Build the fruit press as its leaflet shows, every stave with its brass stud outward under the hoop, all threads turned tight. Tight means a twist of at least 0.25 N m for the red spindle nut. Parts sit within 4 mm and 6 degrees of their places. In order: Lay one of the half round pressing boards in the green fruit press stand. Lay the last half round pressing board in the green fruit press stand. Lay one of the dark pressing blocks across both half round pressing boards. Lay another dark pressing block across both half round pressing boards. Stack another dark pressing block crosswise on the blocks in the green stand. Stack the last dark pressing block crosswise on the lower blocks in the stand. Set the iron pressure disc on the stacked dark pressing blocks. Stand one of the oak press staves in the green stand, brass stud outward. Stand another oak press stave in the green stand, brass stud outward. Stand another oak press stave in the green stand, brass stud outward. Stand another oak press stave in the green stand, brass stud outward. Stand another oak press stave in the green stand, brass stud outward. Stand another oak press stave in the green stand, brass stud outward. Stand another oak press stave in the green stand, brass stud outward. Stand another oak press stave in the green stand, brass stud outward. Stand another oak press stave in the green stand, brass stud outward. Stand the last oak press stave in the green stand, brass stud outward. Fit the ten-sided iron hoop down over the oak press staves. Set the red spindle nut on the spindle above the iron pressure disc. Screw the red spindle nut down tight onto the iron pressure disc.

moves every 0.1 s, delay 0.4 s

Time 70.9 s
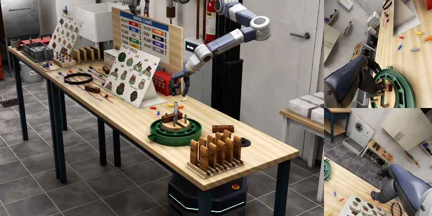C521 R475604861500600500416500446041t515519624i524575625m506575625r490540566l479539560e463575943 L522691801494599485593500463033t515477624i523429625m506429625r490460566l479460559e620614811

L471467516506489500500i500498500m500498500
L466468513506494500500t500502500i500498500m500498500
L466472511505498500500i500498500m500498500
L473479509503500500500
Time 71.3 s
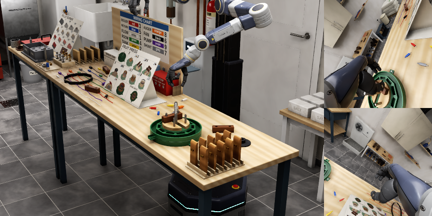C521 R475604861500600500416500446041t515519624i524575625m506575625r490540566l479539560e463575943 L520682810499599489600500493035t515478624i523428625m506428625r490460566l479461560e618600809

L483485507502500500500
L492491504
hold
hold
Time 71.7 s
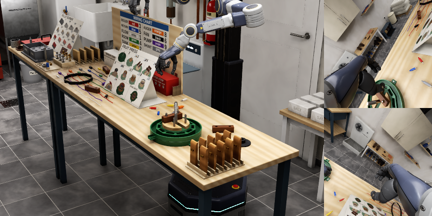C521 R475604861500600500416500446041t515519624i524575625m506575625r490540566l479539560e463575942 L506669816500600498600500504040t515481624i523426625m506425625r490460566l479461560e607599805

hold
hold
hold
hold
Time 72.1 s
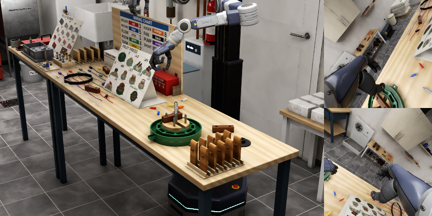C521 R475604861500600500416500446041t515519624i524575625m506575625r490540566l479539560e463575942 L501664818500600500600500504041t515481624i523425625m506425625r490460566l479461560e603597803

L500500502
hold
hold
hold
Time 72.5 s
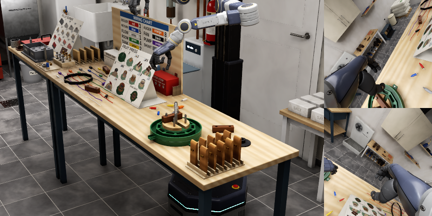C521 R475604861500600500416500446041t515519624i524575625m506575625r490540566l479539560e463575942 L501665818500600500600500504041t515481624i523425625m506425625r490460566l479461560e603598804

L500499502 B500499500
B501495500
B503487500
B504479500
B506471500
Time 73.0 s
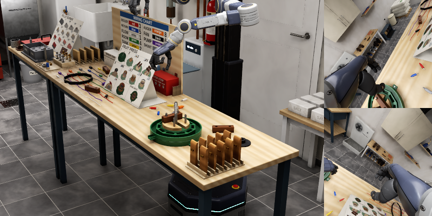C521 R475604861500600500416500446041t515519624i524575625m506575625r490540566l479539560e463575942 L501665818500600500600500504041t515481624i523425625m506425625r490460566l479461560e603598803

B508464500
B509457501
B510451501
B511446500
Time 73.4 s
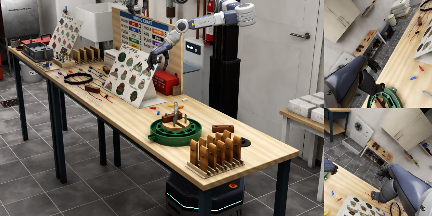C521 R471604865500600501416500446041t515519624i524575625m506575625r490540566l479539560e459575947 L497665822499600500600501504041t515481624i523425625m506425625r490460566l479461560e598598807

B512442500
B513439501
B513436501
B514433500
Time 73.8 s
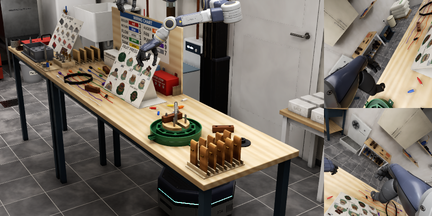C521 R456604880500600500416500446041t515519624i524575625m506575625r490540566l479539560e446575960 L482665837500600500600500504041t515481624i523425625m506425625r490460566l479461560e585598821

B514432500
B514433501
B514434501
B514435501
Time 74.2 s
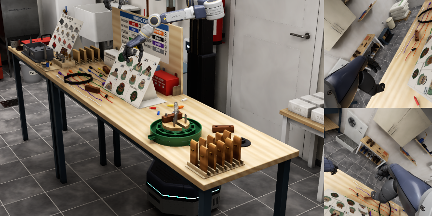C521 R436604900500600500416500446041t515519624i524575625m506575625r490540566l479539560e427575980 L462665858500600500600500504041t515481624i523425625m506425625r490460566l479461560e566598841

B513438500
B511443500
B510448500
B510453501
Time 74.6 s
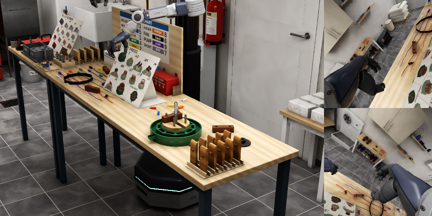C521 R415604922500600500416500446041t515519624i524575625m506575625r490540566l479539560e405575999 L441665880500600499600500505041t515481624i523425625m506425625r490460566l479461560e545598863

B509458501
B507465500
B506473500
B504480500
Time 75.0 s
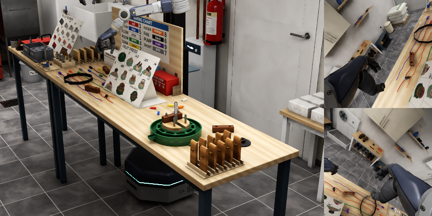C521 R397604941500600500416500446041t515519624i524575625m506575625r490540566l479539560e387575999 L423665898500600499600500505041t515481624i523425625m506425625r490460566l479461560e527598882

B502488500
hold
hold
hold
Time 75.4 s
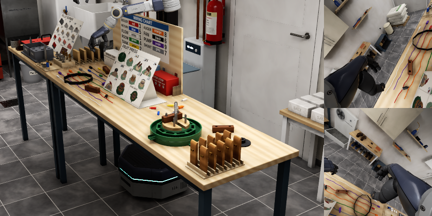C521 R386604951500600500416500446041t515519624i524575625m506575625r490540566l479539560e375575999 L413665909500600499600500505041t515481624i523425625m506425625r490460566l479461560e516598893

hold
hold
hold
hold
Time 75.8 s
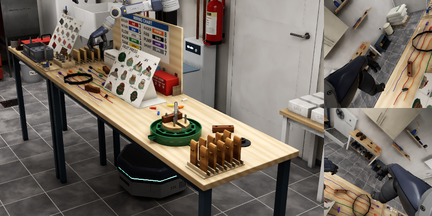C521 R386604952500600500416500446041t515519624i524575625m506575625r490540566l479539560e373575999 L412665910500600500600500505041t515481624i523425625m506425625r490460566l479461560e514598896

hold
hold
hold
L498500506499496500500
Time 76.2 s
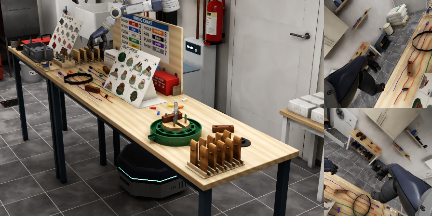C521 R386604952500600500416500446041t515519624i524575625m506575625r490540566l479539560e373575999 L412665909500600500600500505041t515481624i523425625m506425625r490460566l479461560e514598896

L493503512498492499500
L488515519497487499500
L485528524496482499500
L483534527495480499500
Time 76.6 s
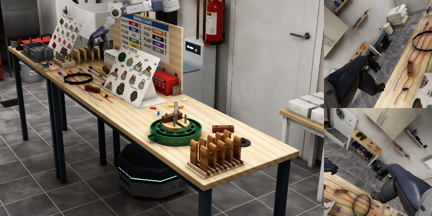C521 R386604952500600500416500446041t515519624i524575625m506575625r490540566l479539560e373575999 L412665909500600499600500506041t515481624i523425625m506425625r490460566l479461560e514598896

L482537527494478499500
L481539528494478498500
L481540529495478498500e440539521
L482541528495478497500e442535527
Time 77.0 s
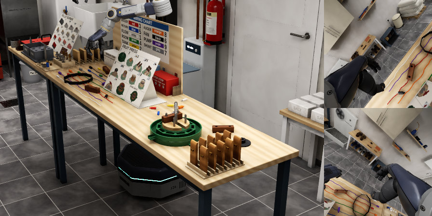C521 R386604952500600500416500446041t515519624i524575625m506575625r490540566l479539560e373575999 L407674918502600495596499528041t515481624i523425625m506425625r490460566l479461560e503603894

L483541527496479497500e447534534
L484542525497481497500e455531537
L487543521497483498500e463527538
L492542515497488498500e475523533
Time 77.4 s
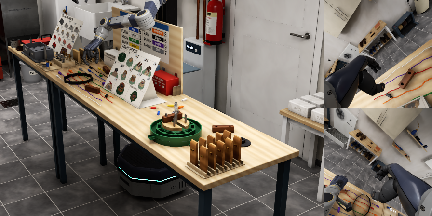C521 R386604952500600500416500446041t515519624i524575625m506575625r490540566l479539560e373575999 L398691929508599490582500558041t515481624i523425625m506425625r490460566l479461560e480622900

L495538509498493499500e485518526
L498528505499496500500e492512517
L500518502
L501508500
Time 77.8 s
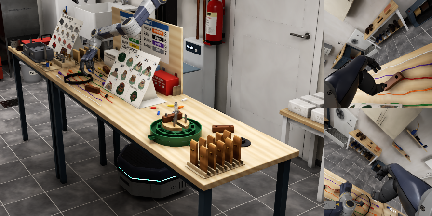C521 R386604952500600500416500446041t515519624i524575625m506575625r490540566l479539560e373575999 L392710939515598488562500578041t515481624i523425625m506425625r490460566l479461560e460635915

L501502500
hold
hold
hold
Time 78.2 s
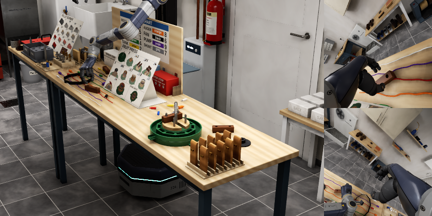C521 R386604952500600500416500446041t515519624i524575625m506575625r490540566l479539560e373575999 L391722940517598488558500581041t515481624i523425625m506425625r490460566l479461560e455641924

hold
hold
L502499500
hold
L501499500
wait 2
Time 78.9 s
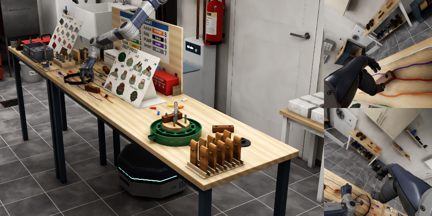C521 R386604952500600500416500446041t515519624i524575625m506575625r490540566l479539560e373575999 L391722940517598488558500581041t515481624i523425625m506425625r490460566l479461560e456642924

L501504501
L501510501
L501515502
L500517501
L501514501
L501510501
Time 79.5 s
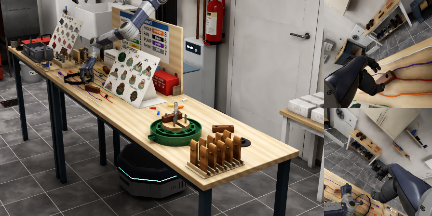C521 R386604952500600500416500446041t515519624i524575625m506575625r490540566l479539560e373575999 L391723940517598488558500581041t515481624i523425625m506425625r490460566l479461560e456642924

L501505501
hold
hold
L501499500501500500500t500496500i500504500m500504500
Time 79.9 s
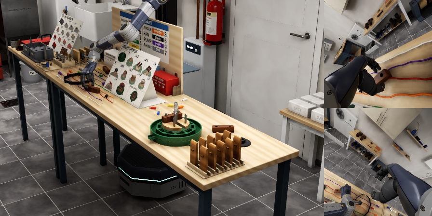C521 R386604952500600500416500446041t515519624i524575625m506575625r490540566l479539560e373575999 L391729940517598488558500581041t515481624i523425625m506425625r490460566l479461560e456645927

Lt500488500i500511500m500512500
Li500511500m500512500
Lt500490500i500510500m500507500
Lt501496499i500501500m500502499
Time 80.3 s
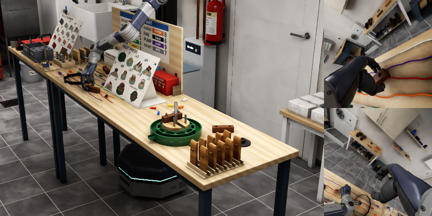C521 R386604952500600500416500446041t515519624i524575625m506575625r490540566l479539560e373575999 L391731940517598488558500581041t515481624i523425625m506425625r490460566l479461560e456645928

Lt502486496i499505498m500506497r500500497l501499498
L501500501t503477492i498509496m499510495
Lt502478492i498510496r500500497l501500497
Lt502476492i499514496m499513495r500500497l500500498
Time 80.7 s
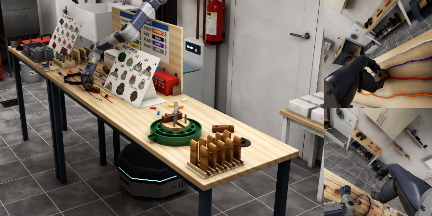C521 R386604952500600500416500446041t515519624i524575625m506575625r490540566l479539560e373575999 L391731940517598489558499581023t515472625i524435626m506435626r490460566l479461560e456645927

Lt502477492r500500497l500500498
Lr500500497l500500498
Li498513496r500500497l501499498
hold
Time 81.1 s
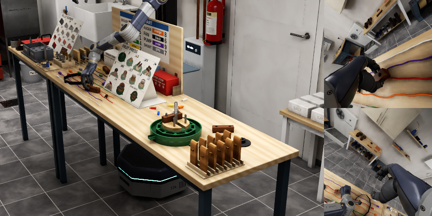C521 R386604952500600500416500446041t515519624i524575625m506575625r490540566l479539560e373575999 L391731940517598489558499581021t515470624i523434625m506435625r490460563l479461557e456645927

Lr500499498l500499498
hold
R501499502500499500500 L501498501
R502499505500496500500 L501490501r499499499l500499498e498494496
R504502509499491500500 L501480500e499490491
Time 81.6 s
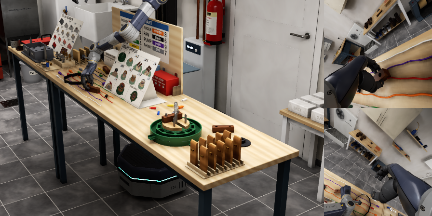C521 R386604952500600500416500446041t515519624i524575625m506575625r490540566l479539560e373575999 L391731940517598489558499581020t515471624i524435625m506435625r491460558l479459553e456645927

R506513517499483499500 L503468497e502487485
R507525524499476498500 L505457493r500499499e506484479
R507534527499472498500 L509452488e511482476
R508537528499470498500 L513452483e515480474
R509538528498469498500 L516453479e519479474
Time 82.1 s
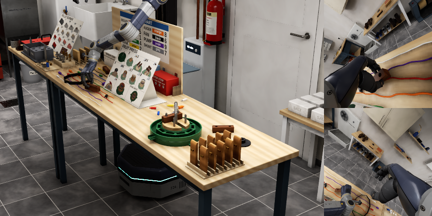C521 R386604954500600500420500440041t515519624i524575625m506575625r490540566l479539560e372576999 L391727940517598489558499581020t515471624i524435625m506435625r490458557l478458551e456643925

R510538528499470498500 L518454476e521479475
R510538528500470498500 L520455475e524478476
R509538527500469498500 L520456474e525477478
R509538527500469497500 L520457474e525477481
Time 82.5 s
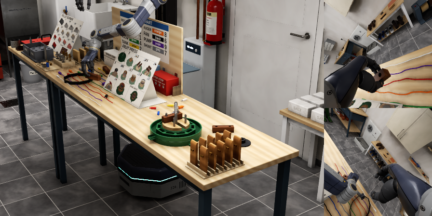C521 R389618965503600499451501413041t515519624i524575625m506575625r490540566l479539560e366593999 L394707935516598488558500581020t515471624i524435625m506435625r490458556l478458551e461635915

R509539527500470498500 L519457474e526477483
R508538527500470498500 L518459476e525478486
R508538527501469498500 L516464479e522482490
R509539527501469498500 L512474484t501476491r500499500e516485493
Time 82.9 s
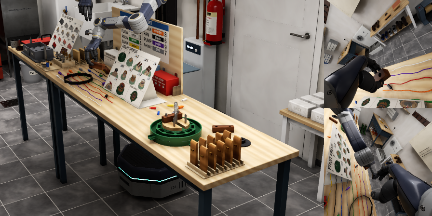C521 R393635977507600500496500400041t515519624i524575625m506575625r490540566l479539560e368614999 L402687924516598488558500581020t515471624i524435625m506435625r490458556l478458551e472626904

R509539527501469499500 L508483490
R508538527502469499500 L504491496
R508538528502469499500
R509538528502469499500
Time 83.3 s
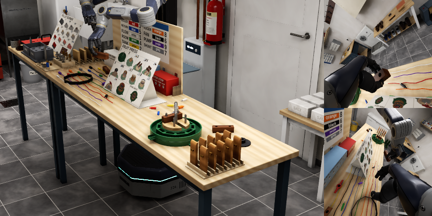C521 R397653989510599504541500409041t515519624i524575625m506575625r490540566l479539560e376628999 L410669913516598488559500581020t515471624i524435625m506435625r490458556l478458551e483616897

R509538527502469499500e501504496
R509538527502469499500e499502494
R510538527502470500500e499503493
R510538527502470500500e498503492
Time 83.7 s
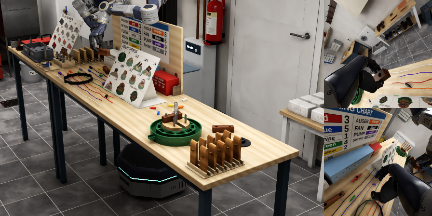C521 R401670999509599510578500438041t515519624i524575625m506575625r490540566l479539560e381636999 L412664910517598488558500581020t514470624i524435625m506435625r490457556l478458551e486614896

R509539527502470500500e498503490 L501499500
R509542526502471501500e499504489
R509545524502473501500e500506488
R507545517501480500500e502509487
